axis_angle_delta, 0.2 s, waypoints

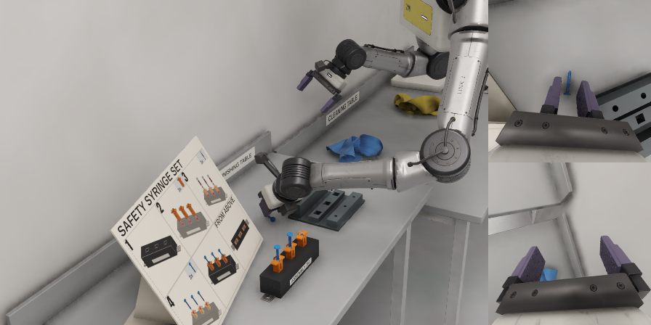R 314 -238 151, 67 0 -74, 58 -62 52, 94. L 513 223 43, 27 -61 -74, -92 -40 0, 29. Base. Camera 682 1614 837, -7 -90 -43, -99 10 -5

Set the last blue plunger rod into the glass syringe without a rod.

right position: 0.0 0.0 -0.1
left position: 0.0 -0.2 -1.4; rotation: 0.71 0.69 -0.13 0.5; gripper: 2.6
base: 0.0 0.0 0.0
